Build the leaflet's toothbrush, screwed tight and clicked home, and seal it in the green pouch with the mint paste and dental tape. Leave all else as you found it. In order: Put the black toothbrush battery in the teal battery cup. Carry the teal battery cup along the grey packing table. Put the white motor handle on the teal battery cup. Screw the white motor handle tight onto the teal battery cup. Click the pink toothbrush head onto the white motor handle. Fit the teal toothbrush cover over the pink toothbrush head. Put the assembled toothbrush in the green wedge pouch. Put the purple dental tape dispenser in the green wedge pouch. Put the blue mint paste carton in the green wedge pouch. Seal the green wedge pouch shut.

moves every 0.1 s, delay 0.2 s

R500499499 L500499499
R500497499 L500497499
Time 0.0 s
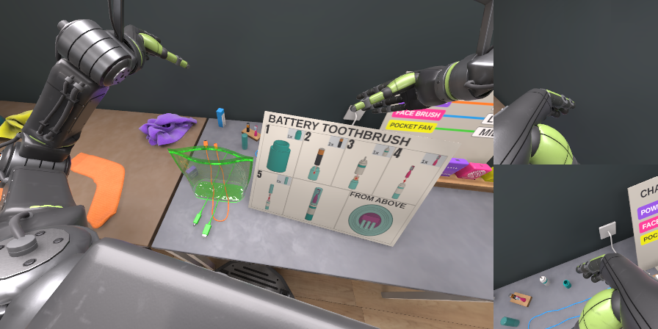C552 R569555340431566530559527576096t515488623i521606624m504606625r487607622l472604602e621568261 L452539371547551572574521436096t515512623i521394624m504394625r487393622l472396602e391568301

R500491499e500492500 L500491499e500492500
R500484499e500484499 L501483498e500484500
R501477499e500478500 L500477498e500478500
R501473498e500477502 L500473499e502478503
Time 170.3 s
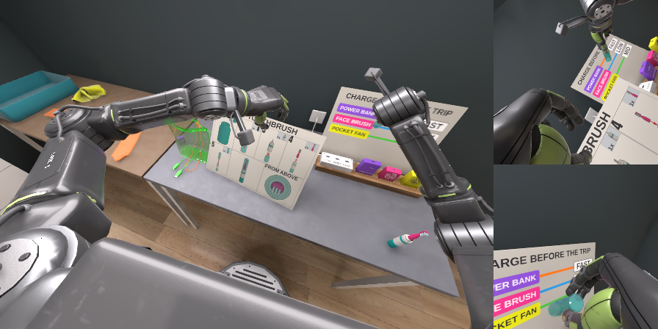C552 R613581360522585548590463523016t514530624i523560625m505562625r490543556l478542551e612583266 L521576349530587539418544465034t515478624i524429625m506429625r490460566l478461559e415560317

B489444486
B490447487
B490450487
B491453488
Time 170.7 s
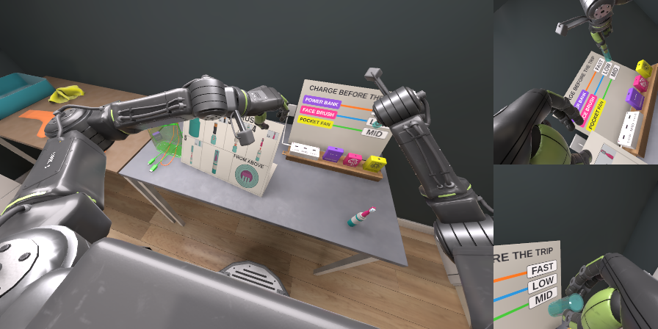C552 R613581361522585548590463523016t514530624i523560625m505562625r490543556l478542551e608583269 L521576349530587539417544465034t515478624i524429625m506429625r490460566l478461559e411560319

B491456489
B492460490
B493464491
B494468492
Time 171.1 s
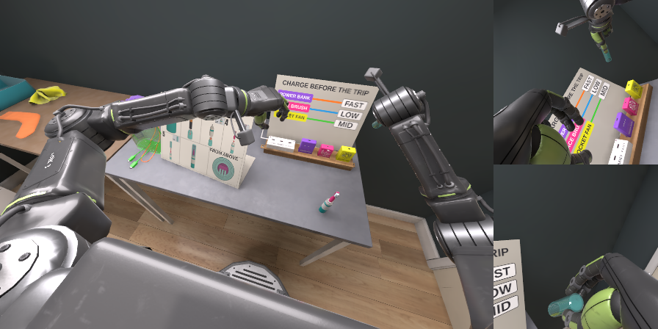C552 R613581361522585548590463523016t514530624i523560625m505562625r490543556l478542551e608583269 L521576349530587539417544465034t515478624i524429625m506429625r490460566l478461559e411560318

B495472493
B496477494
B496482495
B497486496
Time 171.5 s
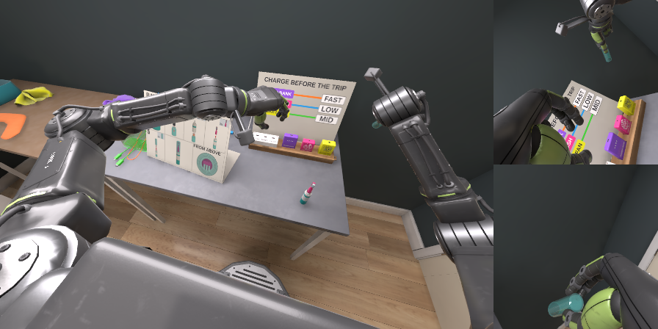C552 R613581361522585548590463523016t514530624i523560625m505562625r490543556l478542551e608583269 L521576349530587539417544465034t515478624i524429625m506429625r490460566l478461559e410560319

B498490498
hold
hold
hold
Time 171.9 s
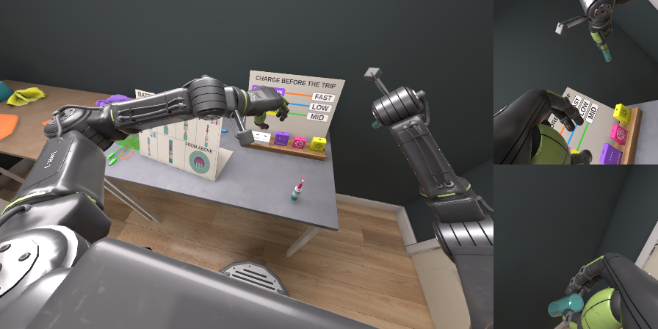C552 R613581361522585548590463523016t514530624i523560625m505562625r490543556l478542551e608583269 L521576349530587539417544465034t515478624i524429625m506429625r490460566l478461559e410560319

R512493496497494500500 L499494485t500508500i500492500m500491500
R527488490494487499500 L501489469t500510500i500489500m500489500
R531484480492483497500 L505484456499500500500
R523483472492481493500 L510484451498500499500t500505500
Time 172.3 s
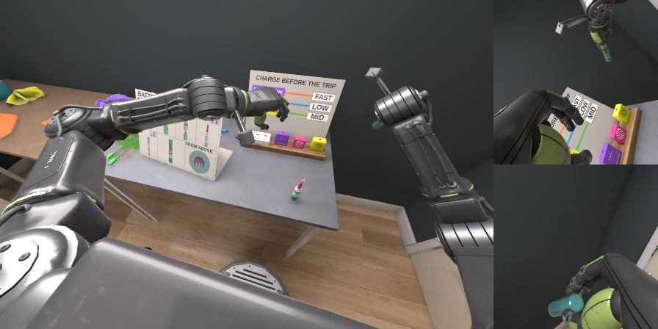C552 R616581360521586547589464527016t514530624i523560625m505562625r490543556l478542551e611583267 L521575346530587539418544464036t515479624i524427625m506428625r490460566l478461559e412560318

R496486468494480490500 L520493459498500498500
R468493467495480488500e516495471 L529506472497500498500e537505516
R455497470498480487500e512497475 L527526491494502498500e526517507
R452499472500480488500e509499478 L520543506491504498500e508528498
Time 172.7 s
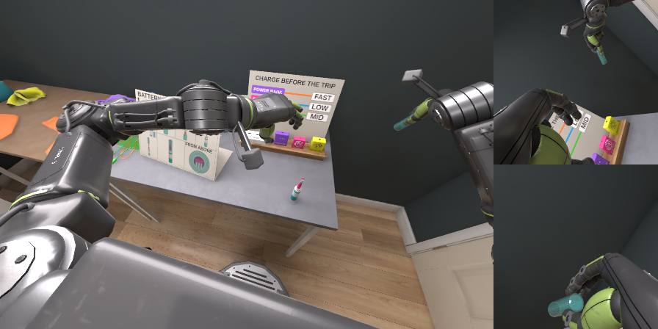C552 R624575352517589542577462551016t514530624i523560625m505562625r490543556l478542551e621578254 L524570330531587538418545464054t515488624i524418625m506419625r490460566l478461559e418558323

R450500472499480490500e507499482 L513551513488505498500
R450500473497480493500e505497488 L510551515485507499500
R450501475496481496500 L508550516480508500500
R451503477495483498500 L507547517476507500500
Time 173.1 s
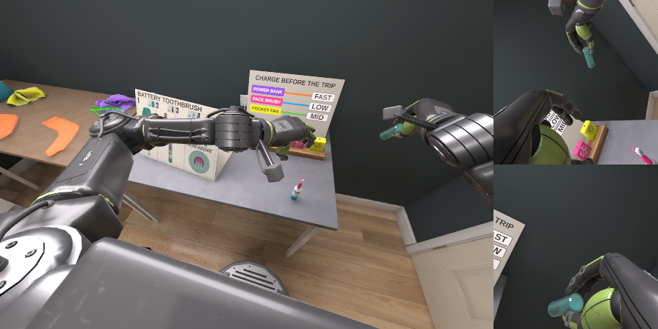C552 R602574337519587546546451574016t514530624i523560625m505562625r490543556l478542551e626577243 L536586328535591524418542462055t515488624i524418625m506418625r490460566l478461559e424568323

R451506480491489502500 L506541517474507500500
R452507484487495506500 L505535516474507500500e513513500
R452511489484498507500 L504531516473507499500e520525497
R451517494483499507500e474499547 L503530513473508499500e527528496
